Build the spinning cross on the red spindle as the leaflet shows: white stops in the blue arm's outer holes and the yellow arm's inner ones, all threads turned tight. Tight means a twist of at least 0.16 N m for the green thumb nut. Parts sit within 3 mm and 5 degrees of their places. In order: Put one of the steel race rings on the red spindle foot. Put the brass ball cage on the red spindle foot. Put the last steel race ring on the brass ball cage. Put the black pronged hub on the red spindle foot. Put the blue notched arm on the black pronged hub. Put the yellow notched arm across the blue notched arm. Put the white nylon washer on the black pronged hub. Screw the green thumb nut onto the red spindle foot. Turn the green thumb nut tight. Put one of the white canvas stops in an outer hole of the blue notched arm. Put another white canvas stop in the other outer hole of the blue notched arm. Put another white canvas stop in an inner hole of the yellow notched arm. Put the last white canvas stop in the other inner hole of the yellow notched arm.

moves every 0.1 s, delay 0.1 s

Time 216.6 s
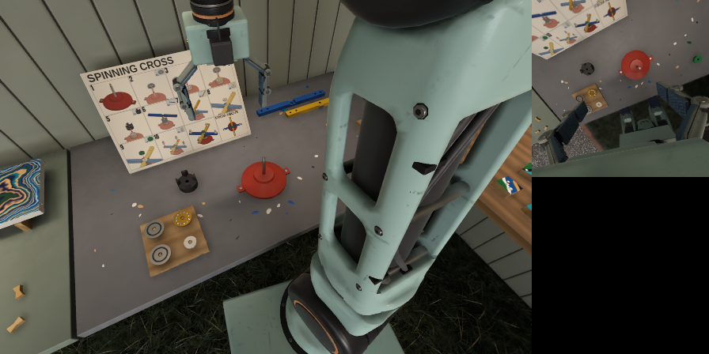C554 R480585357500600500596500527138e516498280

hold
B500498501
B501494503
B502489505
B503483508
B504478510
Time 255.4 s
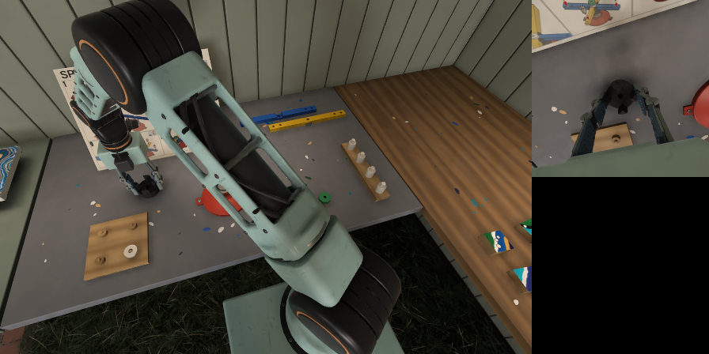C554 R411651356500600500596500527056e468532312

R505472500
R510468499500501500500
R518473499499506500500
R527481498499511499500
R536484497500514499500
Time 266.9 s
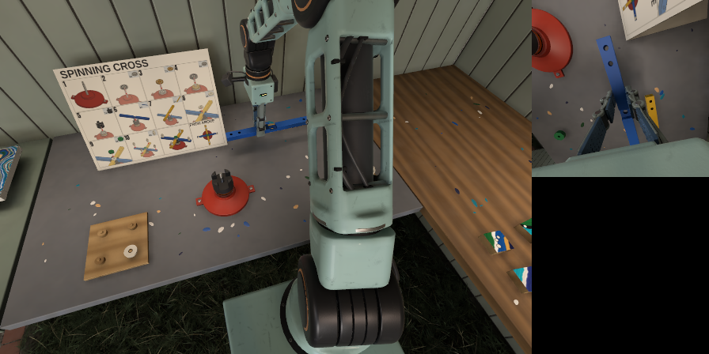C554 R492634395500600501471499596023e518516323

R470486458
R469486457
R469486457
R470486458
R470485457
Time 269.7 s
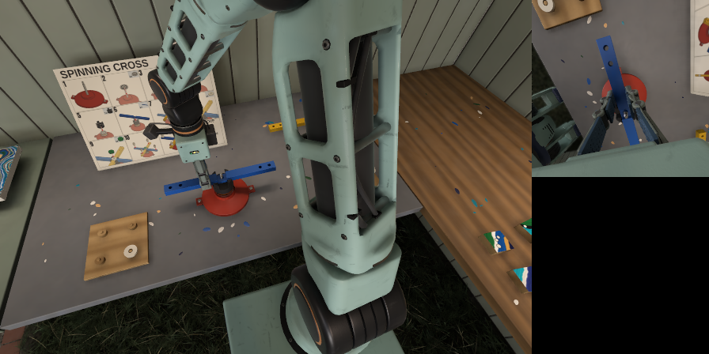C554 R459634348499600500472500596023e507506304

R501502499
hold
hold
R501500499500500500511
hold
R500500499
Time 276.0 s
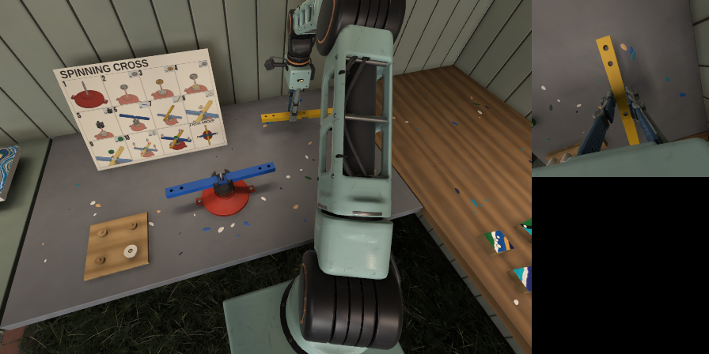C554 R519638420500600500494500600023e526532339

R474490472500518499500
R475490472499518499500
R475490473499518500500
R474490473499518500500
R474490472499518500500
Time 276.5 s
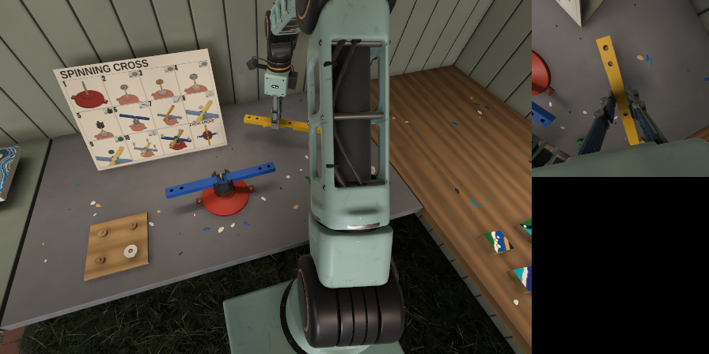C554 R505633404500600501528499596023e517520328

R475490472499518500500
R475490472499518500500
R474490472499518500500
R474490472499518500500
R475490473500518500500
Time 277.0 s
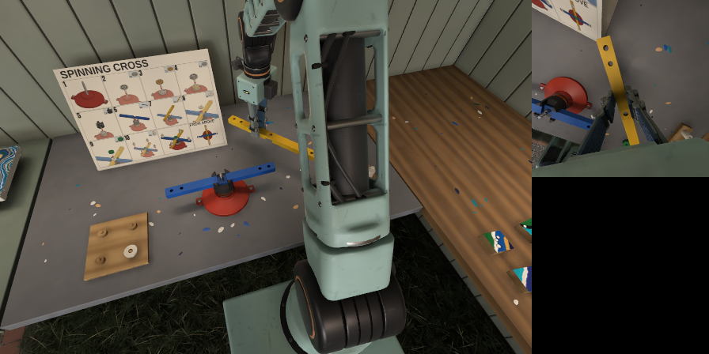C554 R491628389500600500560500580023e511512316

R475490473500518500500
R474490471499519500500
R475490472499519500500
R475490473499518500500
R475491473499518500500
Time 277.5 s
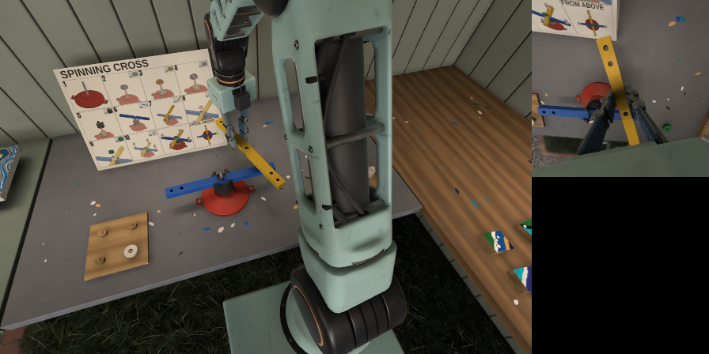C554 R477623374499600501584500554023e506506304

R477492475499518499500
R480494478499518500500
R485501485500511500500
R491509490
R496508495
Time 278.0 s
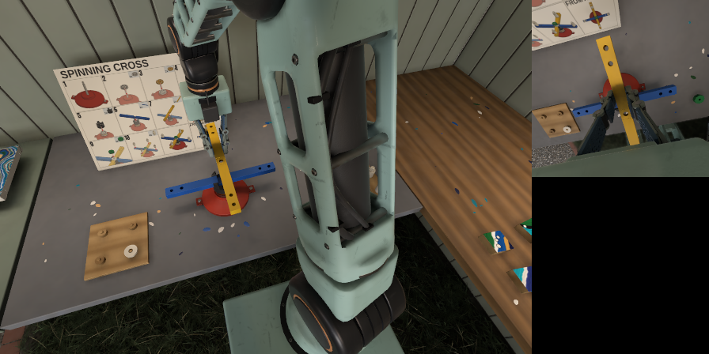C554 R467621363500600501595500530023e503505299

R499503499499500501500
hold
hold
hold
hold
hold
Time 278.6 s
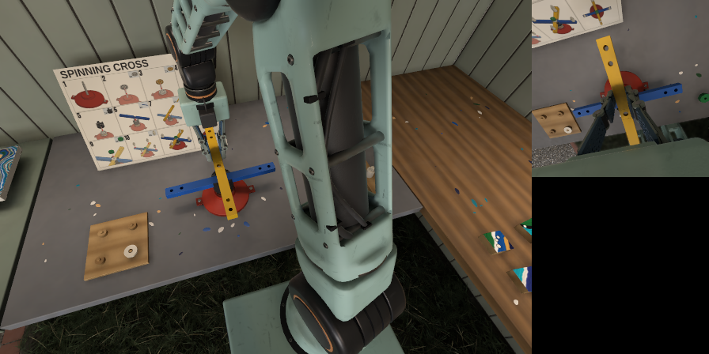C554 R466622362499600500595501530023e503505299

R500504499
R500509499
R500511499
R500511499
R500511500
R500510500
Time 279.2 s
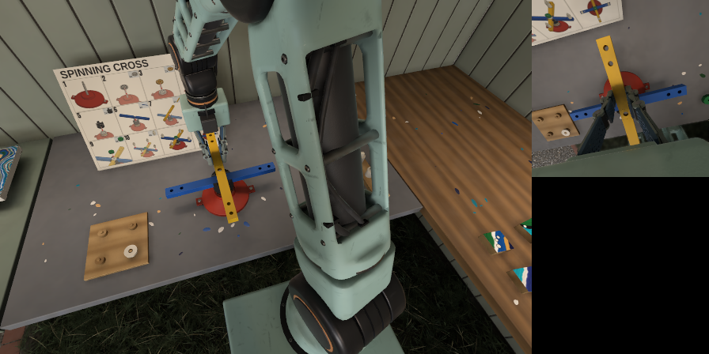C554 R466627362499600500595501530023e502506301

R500509500
R500509500
R500508499
R501505499
R501504499
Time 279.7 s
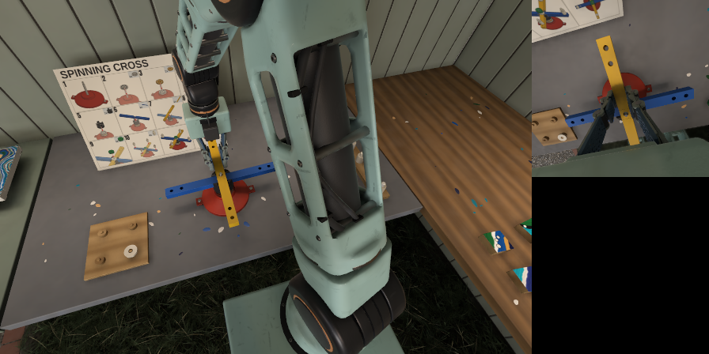C554 R466632362499600500595501530023e501507303

R500506499
hold
R500501499
hold
hold
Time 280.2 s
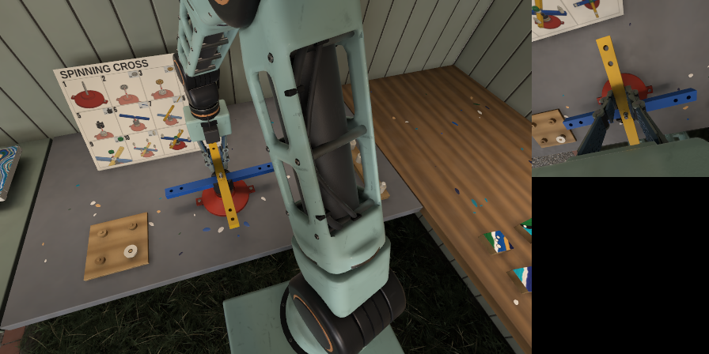C554 R466634362499600500595501530023e500508304

R500502499
R500505499
hold
hold
hold
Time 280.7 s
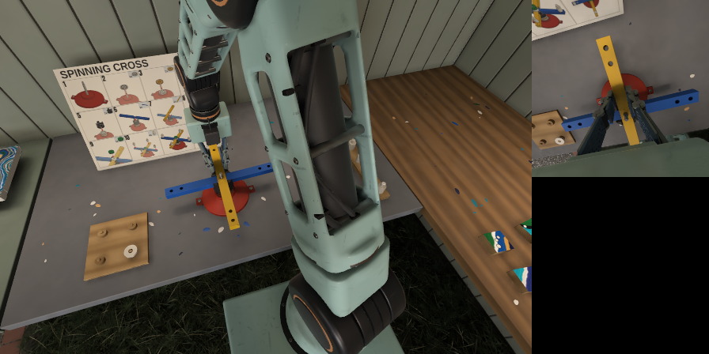C554 R466635362499600500595501530023e500508304

R501500499503500500500
R501500499506500501500
hold
hold
R500501499500500500500
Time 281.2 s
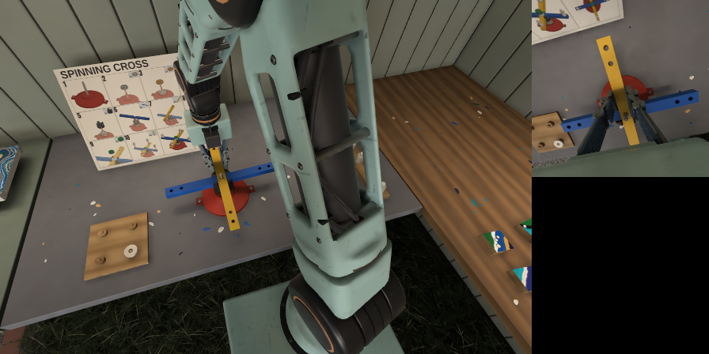C554 R466635362498600505595500530023e500507302

hold
R500501499501500500511
hold
hold
hold
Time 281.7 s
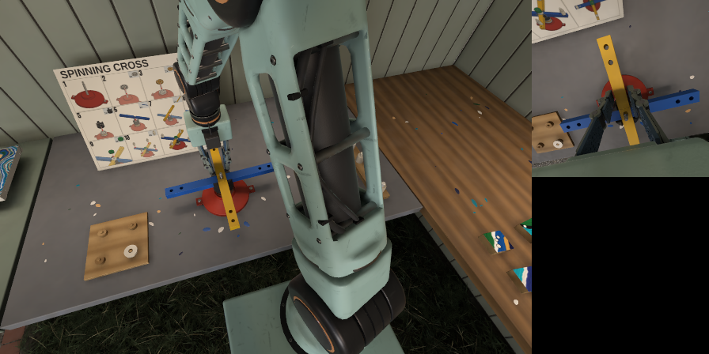C554 R466635361498600506595500530034e500507302

hold
hold
R499488499
R497476497
R491471491
R485473484500499500514
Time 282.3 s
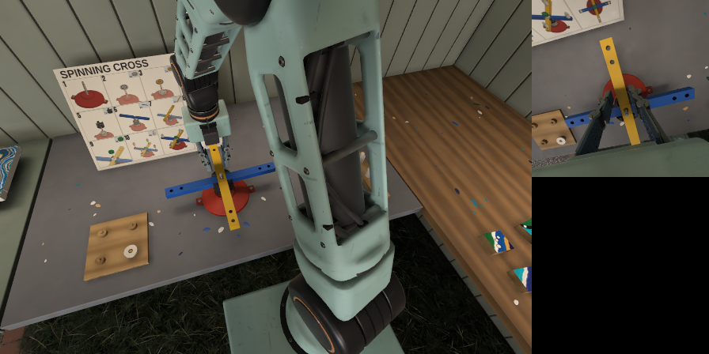C554 R465628360498600506595500530034e503504297

R482483481499493500500
R480493480499487499500
R475501476499485499500
R470505469498485499500
R468507465498486499500
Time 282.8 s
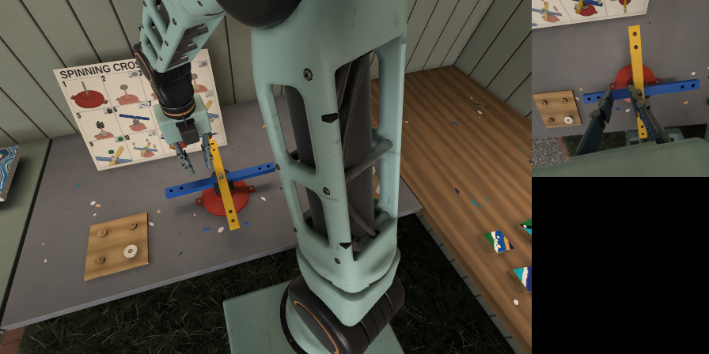C554 R453623348498600505588499547040e502503292

R466507465499486500500
R465507464499485500500
R465508463499485500500
R466507464499485500500
R465507463498485500500
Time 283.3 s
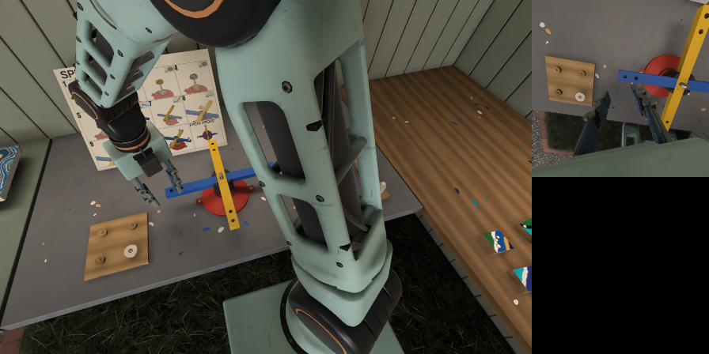C554 R435627329499600503572499570048e494505290

R467507465498486499500
R469507468499486499500
R474509473499487500500
R480512479499488500500
R485521484499493501500
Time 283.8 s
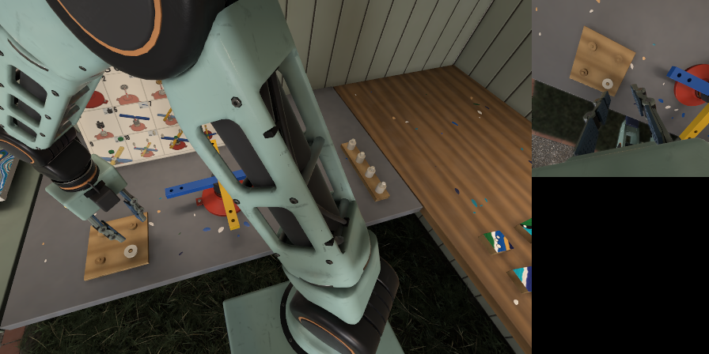C554 R418632311501600500549499587048e484509291

R488528487
R493527492
R497519497
R500510500500500500500
hold
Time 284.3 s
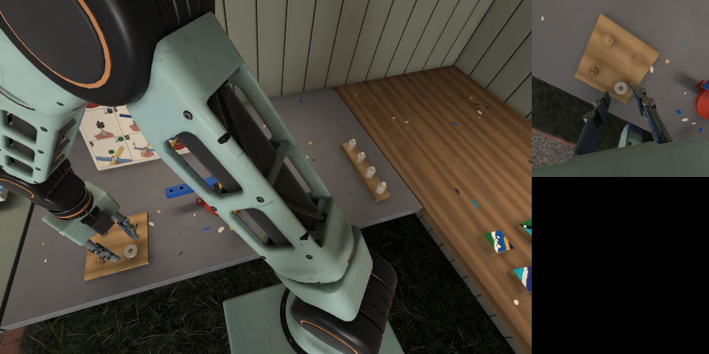C554 R414643307500600500547500588048e476514292

hold
R500500500
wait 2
R501507500
R501514501
R500515501
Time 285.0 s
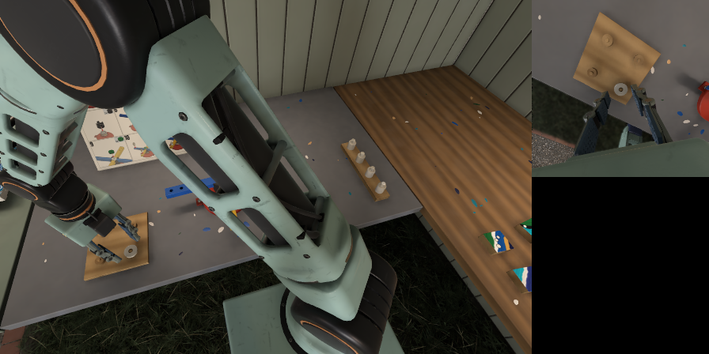C554 R414646307500600500547500588048e475516293

R500511500
R501506500
R500502500
hold
hold
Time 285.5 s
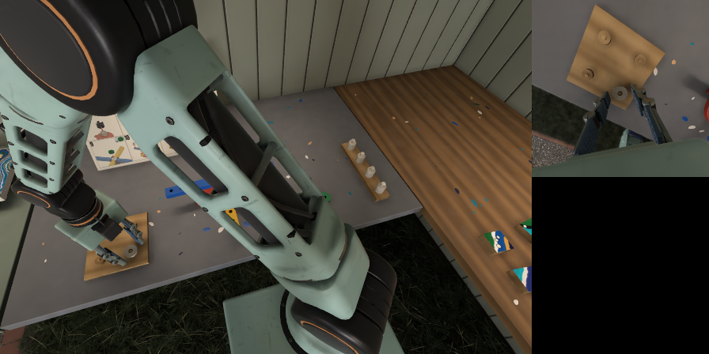C554 R414650307500600500547500588048e473517294

R500500500500500500473
hold
hold
hold
hold
hold
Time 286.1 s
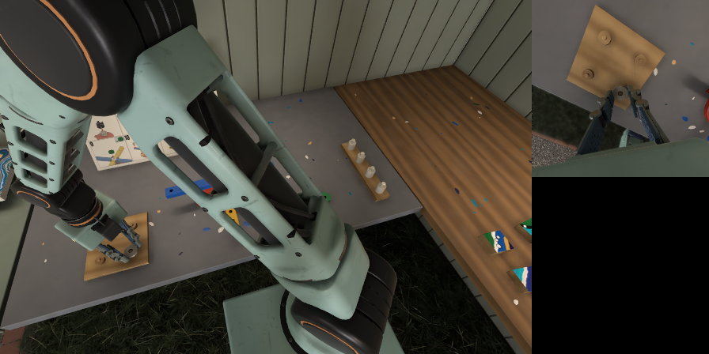C554 R414650307500600500547500588031e473517294

hold
hold
R500492500
R500483500
R502474501
R505469504500499500500
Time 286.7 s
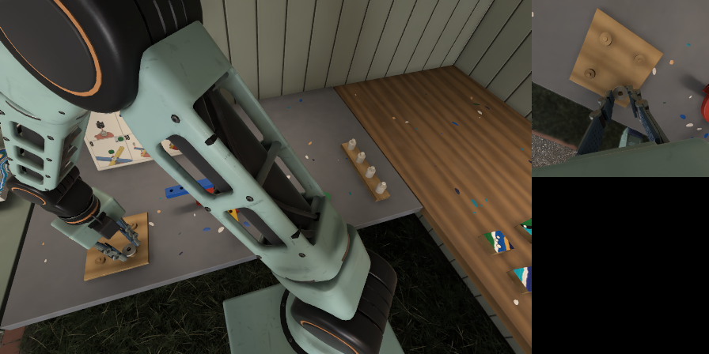C554 R414645307500600500547500588030e477514292

R511474509500496500500
R519483515500491500500
R527488522499488500500
R534488528499486500500
R537488531500485500500
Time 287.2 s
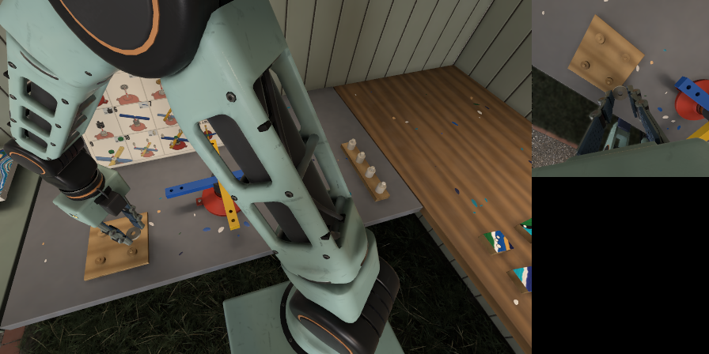C554 R424633316499600500534501594030e490507293

R538488531500485499500
R539488531500484499500
R539488531500484499500
R539488531501485499500
R539488532501484499500
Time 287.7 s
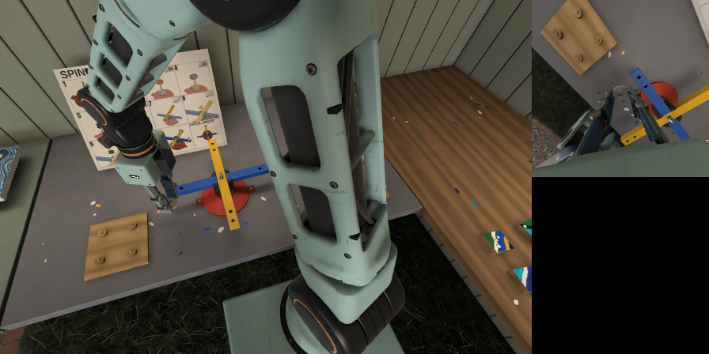C554 R446626333499600499505501600030e504503293

R539488531500484500500
R537488531500485500500
R534490528501485500500
R527493522501487499500
R518502514500492499500
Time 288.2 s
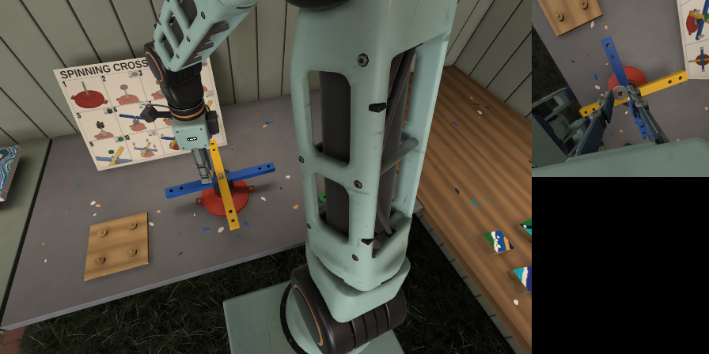C554 R466621348499600500476500597030e512501293

R510509508
R504508504
R501503501
R500500500501500500500
R500500500
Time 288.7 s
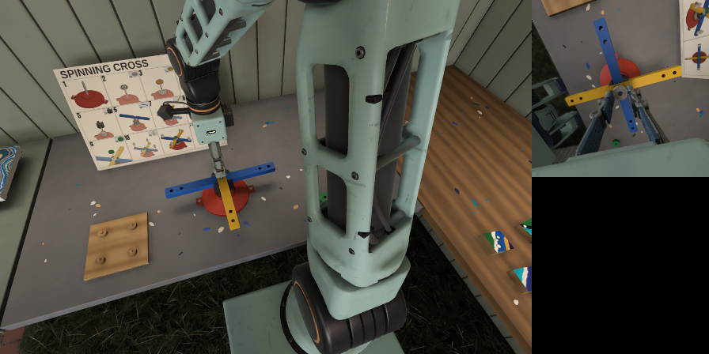C554 R469623352500600500472500596030e512502295

hold
hold
hold
R500505500500499500500
R501509499500498500500
R501511499500498500500
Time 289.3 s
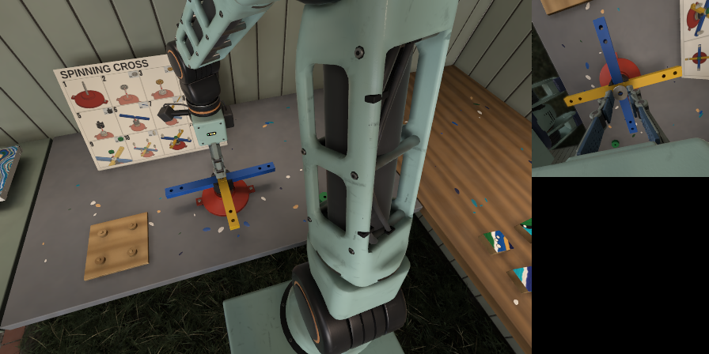C554 R470625351500600500470500596030e512502296

R500510500
R500510500
R500510500
R500510500
R500509500
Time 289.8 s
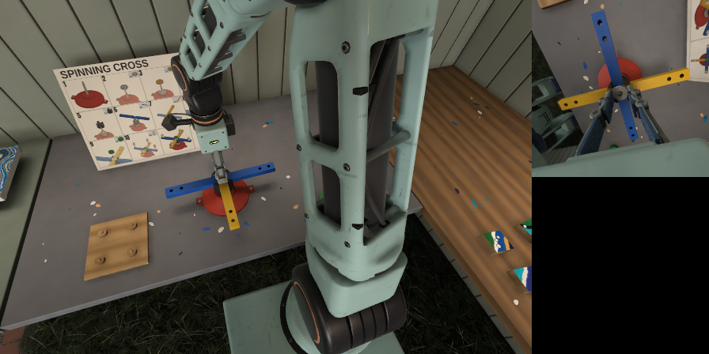C554 R470630351500600500470500595030e510504300

hold
hold
R500501500500500500511
hold
hold
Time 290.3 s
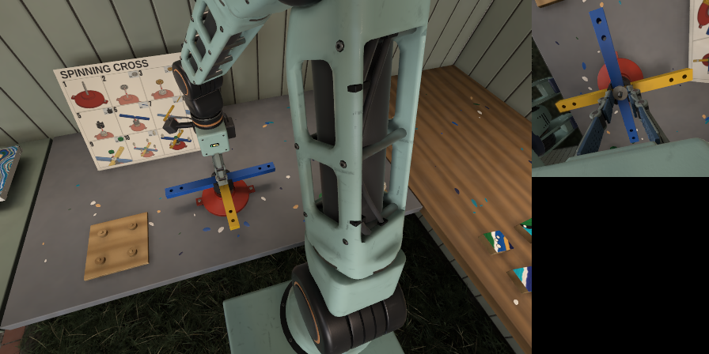C554 R470632351500600500470500595036e510504300

hold
hold
hold
R504489500
R511479500500500500512
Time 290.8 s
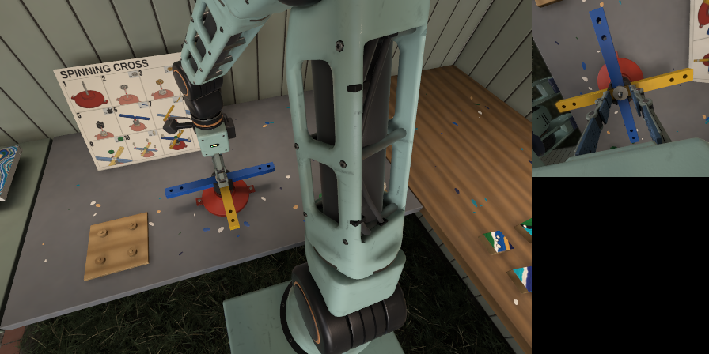C554 R470630351500600500470500595042e511503299

R527482499500498500500
R542492498500496500500
R551500498500496500500
R551503498500496500500
R552504497499496500500
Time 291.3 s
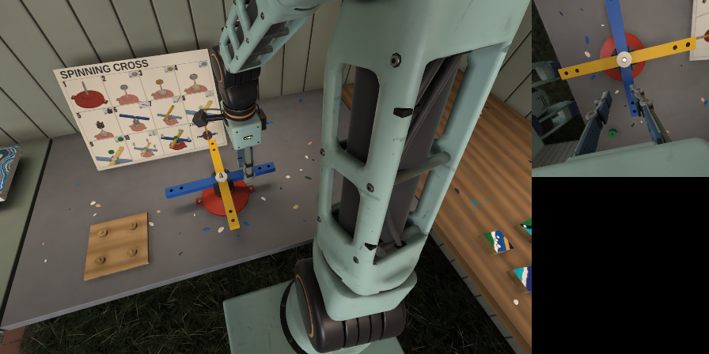C554 R492626350499600500464499593050e519499289

R552503497499496499500
R552503497500496499500
R552504498500496499500
R552504498500496499500
R552505498500495499500
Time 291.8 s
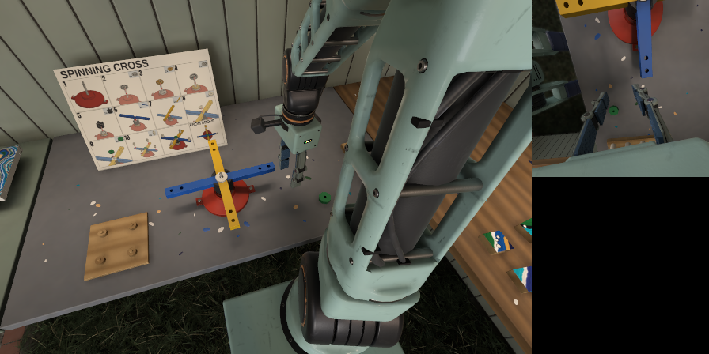C554 R521628349499600500457500590054e525498285

R549510498500495499500
R545518498500496499500
R534528498500497499500
R522535498
R509530499
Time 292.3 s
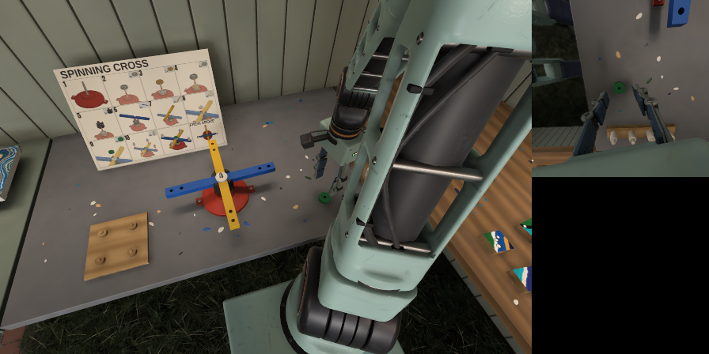C554 R542640348499600499451500587054e531501295

R503521500
R500511500
hold
hold
hold
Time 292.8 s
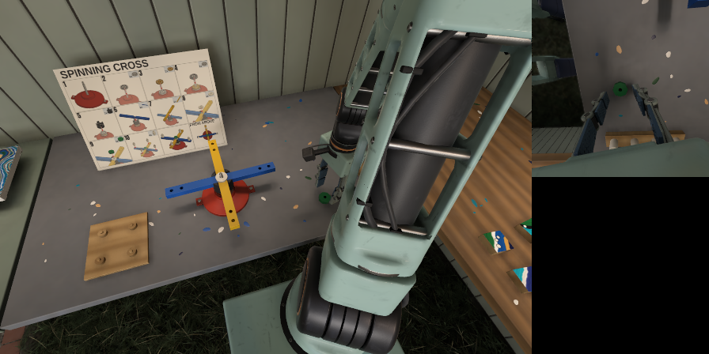C554 R542645348500600500451500587054e532503300

hold
R500503500500494500500e498501503
R501507500500488500500
R500511500500488500500
R500512500500490500500
R500514499500494500500
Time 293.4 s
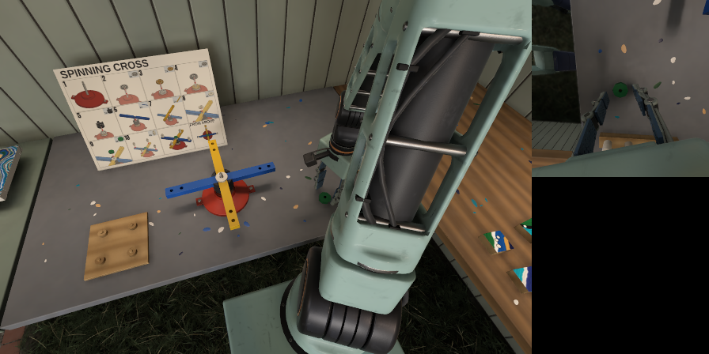C554 R543649348500600499437501578054e533505304

R500514499
R500509500
hold
hold
hold
